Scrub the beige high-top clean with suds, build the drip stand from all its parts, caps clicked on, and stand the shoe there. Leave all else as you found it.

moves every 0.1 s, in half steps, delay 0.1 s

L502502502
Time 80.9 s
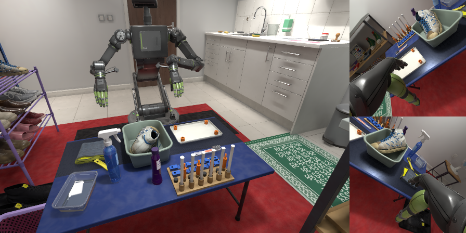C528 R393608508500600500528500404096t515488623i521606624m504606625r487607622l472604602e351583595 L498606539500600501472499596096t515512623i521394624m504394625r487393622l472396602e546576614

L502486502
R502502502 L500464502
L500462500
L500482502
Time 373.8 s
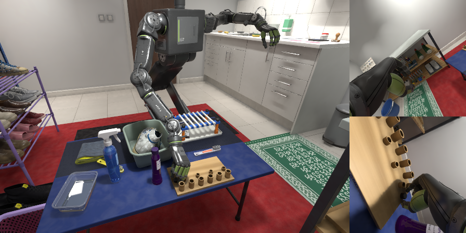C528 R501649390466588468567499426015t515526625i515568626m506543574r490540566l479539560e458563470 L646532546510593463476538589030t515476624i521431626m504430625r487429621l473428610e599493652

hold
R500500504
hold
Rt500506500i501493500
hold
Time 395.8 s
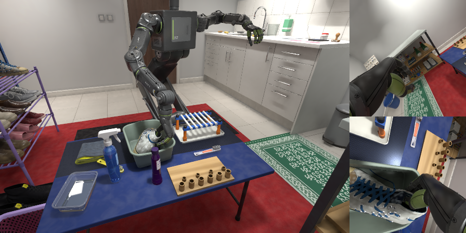C528 R479627428436577494576562480000t516538624i521552625m504552625r487550622l472550610e446543487 L636532580510593463476538589030t515476624i521431626m504430625r487429621l473428610e587493687

R496476502500500494500
R490462500501500486500
R486456501503500478500
R482452499503500474500i499486493m502492496r501497499
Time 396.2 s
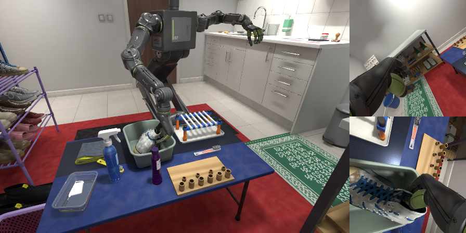C528 R478621428442581494581556482000t516538624i521553625m503551624r488548620l472550610e438539487 L636532580510593463476538589030t515476624i521431626m504430625r487429621l473428610e587493687

R480452499505500472500
R480450499505498470500
R480450501505498470500t501528487i500483492m501493497r500500501
R478452501507498470500
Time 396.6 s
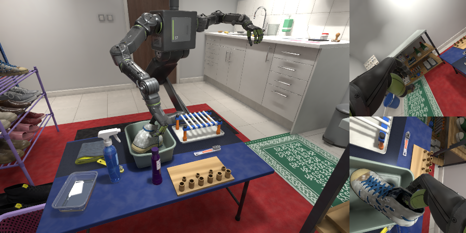C528 R475611427461592496591538484000t518539624i520554625m504550624r488546620l472550610e425534489 L636532580510593463476538589030t515476624i521431626m504430625r487429621l473428610e587493687

R478452499507498470500t500527487r500499500
R478450501507498472500
R478446501507498474500
R482438501505500478500t499527487r500498499
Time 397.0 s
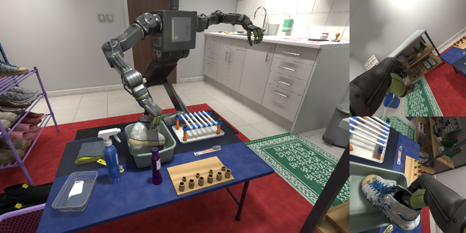C528 R471603427480598498597520487000t518539624i517554625m504551624r488546621l472550610e419531491 L636532580510593463476538589030t515476624i521431626m504430625r487429621l473428610e587493687

R486430503503500482500
R490430504504500490500
R494434504
R498444504t498527487r500499500e509482486
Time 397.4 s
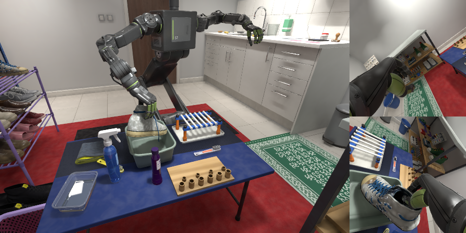C528 R469587426493600500599507488000t517539624i517554625m504551624r488545620l472550610e412525493 L636532580510593463476538589030t515476624i521431626m504430625r487429621l473428610e587493687

R498456504502500500500e511486487
R498474504
hold
Rt497527487i502482492r501500500
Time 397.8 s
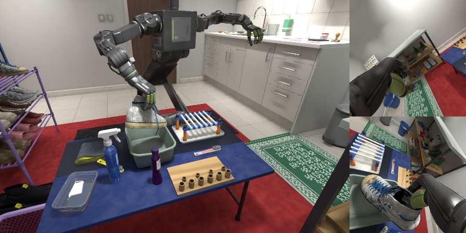C528 R469579426493600501599507488000t517539624i517554625m504551624r488545621l472550610e411522493 L636532580510593463476538589030t515476624i521431626m504430625r487429621l473428610e587493687

hold
Rt496527487i500483492
Ri495489495m500494497r500496498
Rt498530486i494493497r501494496
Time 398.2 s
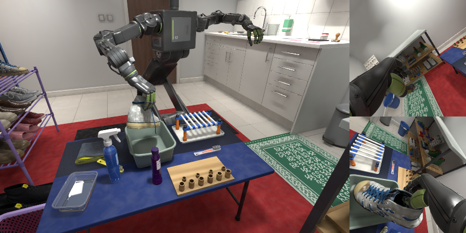C528 R469579426493600501599507488000t516537625i527550624m504550625r488549622l472550610e411522493 L636532580510593463476538589030t515476624i521431626m504430625r487429621l473428610e587493687

hold
R498498506i497487494
Ri498485493r500498499
hold
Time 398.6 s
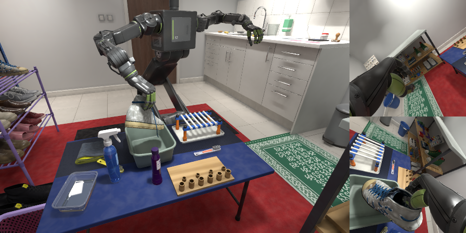C528 R469579427493600501599507488000t515538624i520553625m503550624r488546620l472550610e410521493 L636532580510593463476538589030t515476624i521431626m504430625r487429621l473428610e587493687

hold
hold
hold
hold
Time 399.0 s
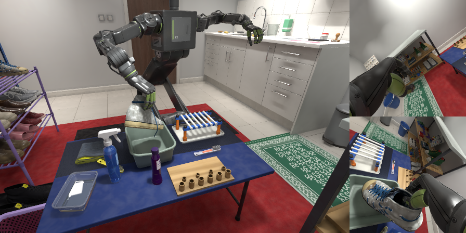C528 R469579427493600501599507488000t514538624i520553625m503551624r488546620l472550610e410521493 L636532580510593463476538589030t515476624i521431626m504430625r487429621l473428610e587493687

hold
hold
hold
hold
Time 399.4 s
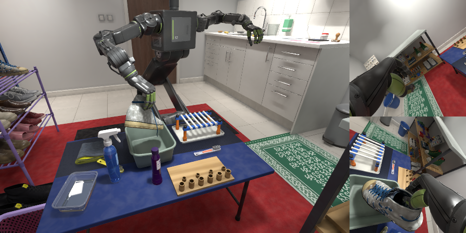C528 R469579427493600501599507488000t514538624i520553625m503551624r488546620l472550610e410521493 L636532580510593463476538589030t515476624i521431626m504430625r487429621l473428610e587493687

hold
hold
hold
hold
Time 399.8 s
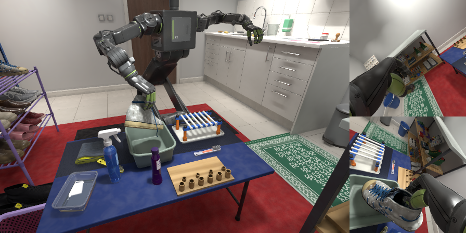C528 R469579427493600501599507488000t514538624i520553625m503551624r488546620l472550610e410521493 L636532580510593463476538589030t515476624i521431626m504430625r487429621l473428610e587493687

hold
hold
hold
R515456517502506500500
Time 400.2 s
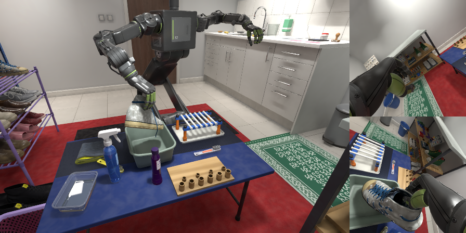C528 R469579427493600501599507488000t514538624i520553625m503551624r488546620l472550610e410521493 L636532580510593463476538589030t515476624i521431626m504430625r487429621l473428610e587493687

R534412532502514502500
R542390538502518502500t501529486r501497498
R542398540502518502500
R550416546502520502500
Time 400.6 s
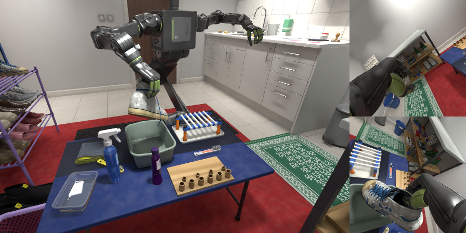C528 R476562433492600502597508479000t514538624i520553625m503551624r488547620l472550610e407514494 L636532580510593463476538589030t515476624i521431626m504430625r487429621l473428610e587493687

R561440555504524502500
R575468564504530502500
R586490572504534502500
R588498576506536502500
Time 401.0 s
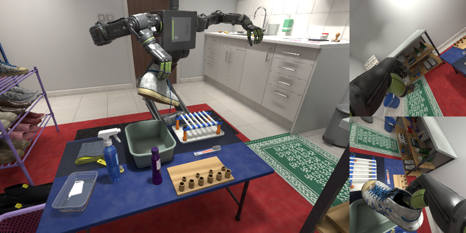C528 R488551443491599505592510463000t514538624i520553625m503551624r488547620l472550610e408513493 L636532580510593463476538589030t515476624i521431626m504430625r487429621l473428610e587493687

R588498576506536502500
R590500576506536502500
R590500576504536502500e596534457
R588500576504536502500
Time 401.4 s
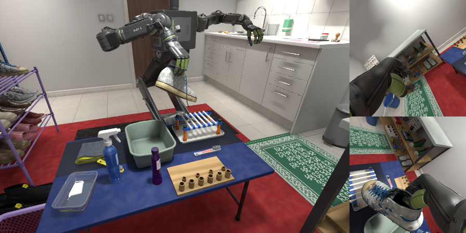C528 R508551459491599510580513441000t514538624i520553625m503551624r488547620l472550610e419520487 L636532580510593463476538589030t515476624i521431626m504430625r487429621l473428610e587493687

R586504574506536502500
R577530566506532500500t502529486m501494498r501498499
R565558557504526500500
R550570548504522502500
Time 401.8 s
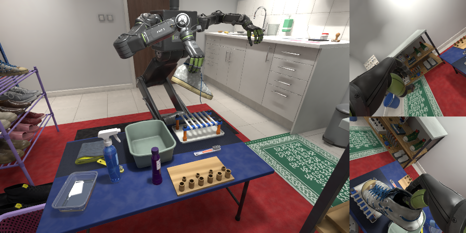C528 R528555476493599515560516422000t515538624i520553625m503551625r488547620l472550610e444529481 L636532580510593463476538589030t515476624i521431626m504430625r487429621l473428610e587493687

R540566536502518502500
R529556527502512500500
R519544519502508500500
R508534510
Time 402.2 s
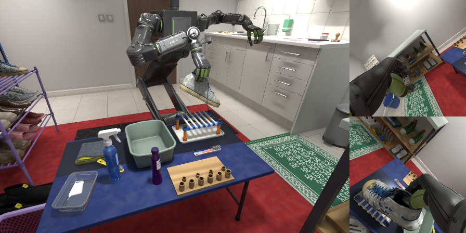C528 R536567483493598516551518416000t515538624i520553625m503551625r489547620l472550610e452536483 L636532580510593463476538589030t515476624i521431626m504430625r487429621l473428610e587493687

R500526504
R496514500
R496504500
hold
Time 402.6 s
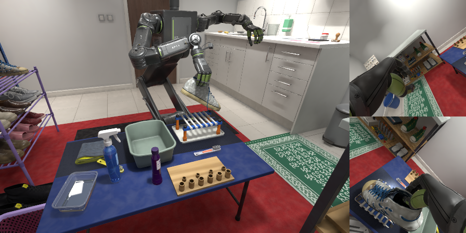C528 R538573484493598517549518415000t515538624i520553625m503551625r489547620l472550610e453539484 L636532580510592463476538589030t515476624i521431626m504430625r487429621l473428610e587493687

hold
Rm501494497r500499499
hold
R496498498
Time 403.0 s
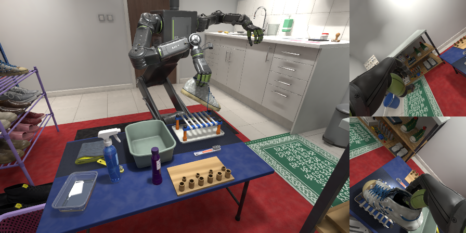C528 R538573484493598517549518415000t515538624i520553625m503551625r488547620l472550610e453539484 L636532580510592463476538589030t515476624i521431626m504430625r487429621l473428610e587493687

hold
R498498498
hold
hold
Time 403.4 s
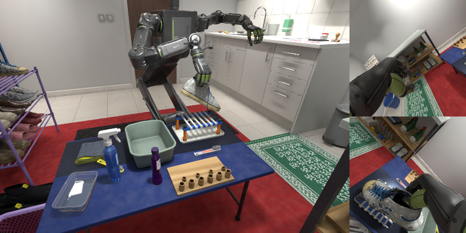C528 R537573484493598517549518415000t515538624i520553625m503551625r488548620l472550610e453539484 L636532580510592463476538589030t515476624i521431626m504430625r487429621l473428610e587493687

hold
hold
hold
hold
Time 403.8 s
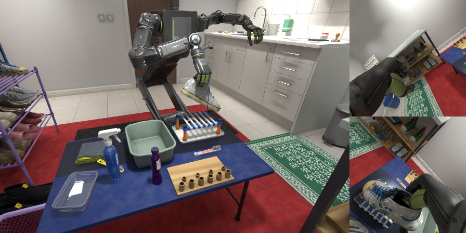C528 R538573484493598517549518415000t515538624i520553625m503551625r488548620l472550610e453539484 L636532580510592463476538589030t515476624i521431626m504430625r487429621l473428610e587493687

hold
R496518502502502498500
R494536502504504500500
R494544500504504500500
R494542500t503529486m501493497r500499500e500508504
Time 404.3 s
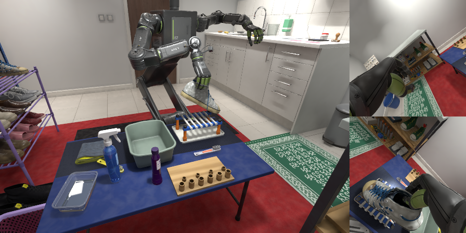C528 R537580484493598518548519414000t515538624i520553625m503551625r488548620l472550610e452541486 L636532580510592463476538589030t515476624i521431626m504430625r487429621l473428610e587493687

R484536497
R472528491
R463524490
R461522490
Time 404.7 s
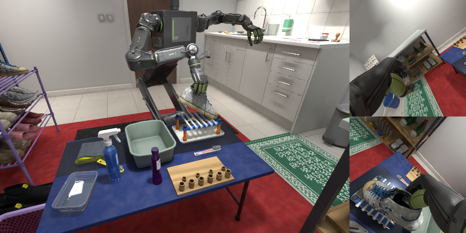C528 R532587482493598518547519414000t515538624i520553625m503551625r488548620l472550610e446542487 L636532580510592463476538589030t515476624i521431626m504430625r487429621l473428610e587493687

R464522492
R464526492
R463528490
R465530490
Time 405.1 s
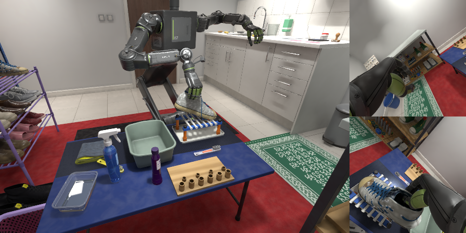C528 R526591480494598519548519414000t515539624i521553625m503551625r488548620l472550610e439542488 L636532580510592463476538589030t515476624i521431626m504430625r487429621l473428610e587493687

R468532492500500502500
R468532494
R472530493m501492495
R478526495
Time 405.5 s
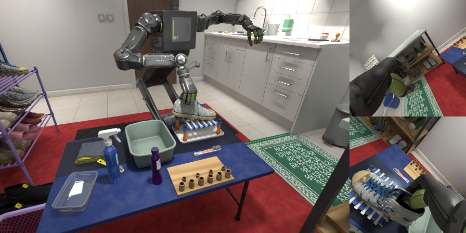C528 R520598478494598518548519414000t515539624i521553625m503551626r488548620l472550610e432542490 L636532580510592463476538589030t515476624i521431626m504430625r487429621l473428610e587493687

R482520497
R488516499
R492510500
hold
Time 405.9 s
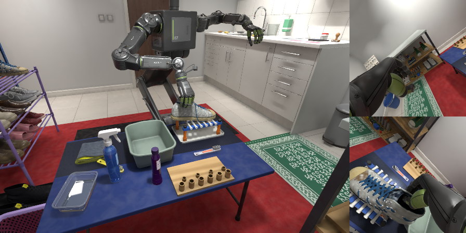C528 R517601477494598518548519414000t515539624i521553625m503551625r488548620l472550610e429542491 L636532580510592463476538589030t515476624i521431626m504430625r487429621l473428610e587493687

R498502500500500504500
hold
R498502502
hold
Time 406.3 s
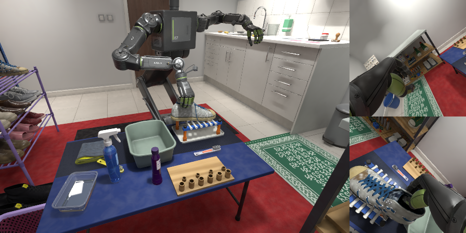C528 R517602477493598518547519414000t515539624i521553625m503551625r488548620l472550610e429542491 L636532580510593463476538589030t515476624i521431626m504430625r487429621l473428610e587493687

hold
hold
R498504502
hold
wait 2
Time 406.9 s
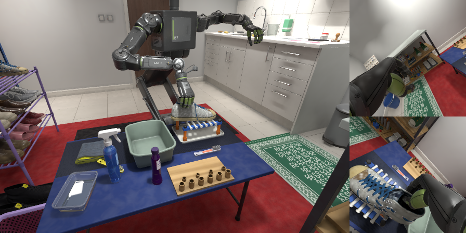C528 R517602478493598518547519414000t515539624i520553625m503551625r488548620l472550610e429542491 L636532580510592463476538589030t515476624i521431626m504430625r487429621l473428610e587493687

R498504502
R498510502
R498514502
R498514500
R498514500
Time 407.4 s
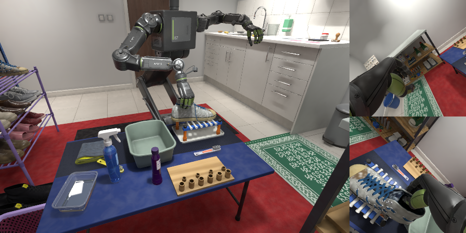C528 R517603478493598518547519414000t515539624i520553625m503551625r488548620l472550610e430543492 L636532580510592463476538589030t515476624i521431626m504430625r487429621l473428610e587493687

R498514502
R498512502
hold
hold
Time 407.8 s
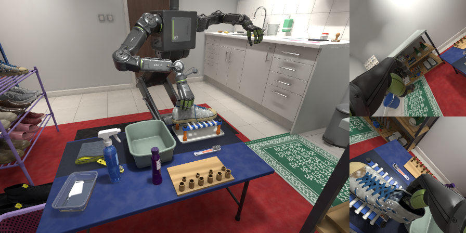C528 R517605478493598518547519414000t515538624i520553625m503551625r488548620l472550610e430543492 L636532580510592463476538589030t515476624i521431626m504430625r487429621l473428610e587493687

hold
Rt501515494i500493497m501496498
Rt501500500i500499500m500499500r500499500
Rt500498500i500502500m500502500r500502500l500502500
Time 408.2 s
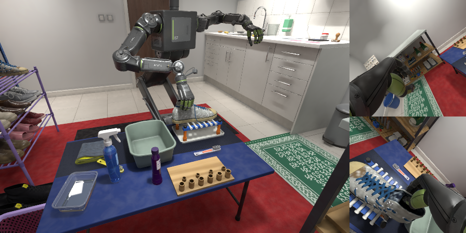C528 R517605477493598518547519414000t515538624i521553625m504551625r488548620l472550610e430543492 L636532580510592463476538589030t515476624i521431626m504430625r487429621l473428610e587493687

R498502502500500500500t500497500i500504500m500505500r500505500l500505500
Rt500492499i500511500m500510499r500513501l500514500
Rt500492500i500511500m500512500r500510500
Rt500496500i500506500m500508500r500511501l500508500
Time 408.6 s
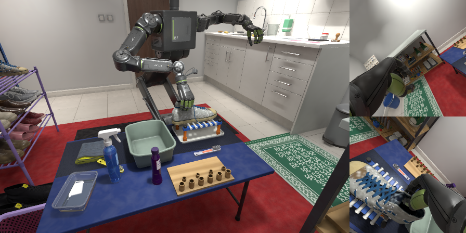C528 R517606478493598518547519414013t515531624i521561625m504559625r488556621l472559610e430543492 L636532580510593463476538589030t515476624i521431626m504430625r487429621l473428610e587493687

R498502500l501505500
R498494500r499504501
R498480498e511486487
R500464496
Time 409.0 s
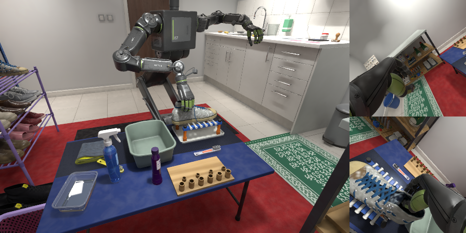C528 R517604478493598518547519414020t515529624i521564625m504565625r488564622l473566610e430542491 L636532580510592463476538589030t515476624i521431626m504430625r487429621l473428610e587493687

R500450496r500501500
R500436496
R500422496
R500414498
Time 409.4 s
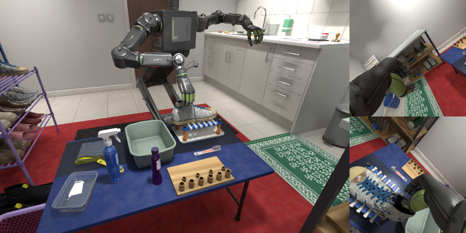C528 R517592476493598518547519414020t515529624i521564625m504565625r487565622l473567610e429537489 L636532580510592463476538589030t515476624i521431626m504430625r487429621l473428610e587493687

R498412500
R496432500
R498470500
R498496502
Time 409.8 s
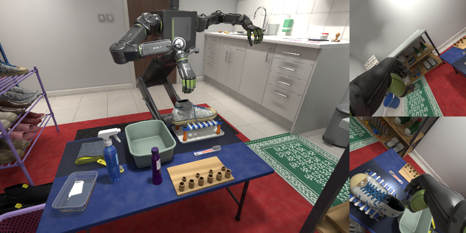C528 R517576476493598518547519414020t515529624i521564625m504565625r487565622l473567610e430532486 L636532580510592463476538589030t515476624i521431626m504430625r487429621l473428610e587493687

hold
hold
hold
R498502500
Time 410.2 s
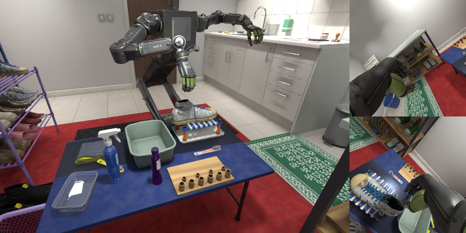C528 R517576476493598518547519414020t515529624i521564625m504565625r487565622l473567610e430532486 L636532580510593463476538589030t515476624i521431626m504430625r487429621l473428610e587493687

hold
hold
hold
hold
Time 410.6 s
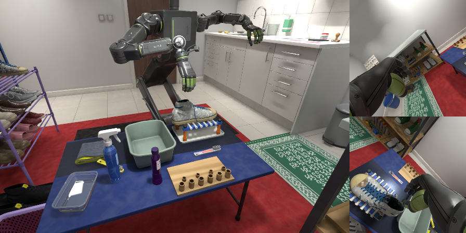C528 R517576476493598518547519414020t515529624i521564625m504565625r487565622l473567610e430532486 L636532580510592463476538589030t515476624i521431626m504430625r487429621l473428610e587493687

done
